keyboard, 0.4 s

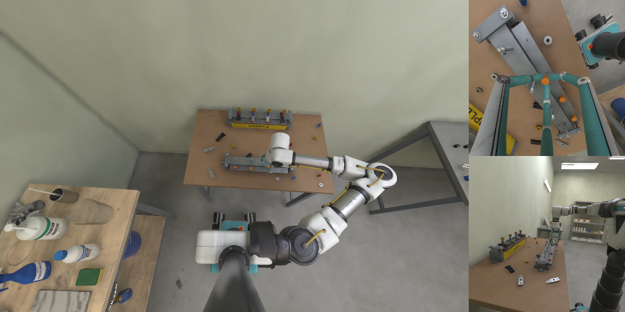R 193 943 357, 0 100 0, -90 0 -44, 12, tips 0 -14 198, 8 4 199, -12 7 199. Base. Camera 1027, 0 91 41, 100 0 0

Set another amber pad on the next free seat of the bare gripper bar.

> a1 f5 s2 i2 j1 x11
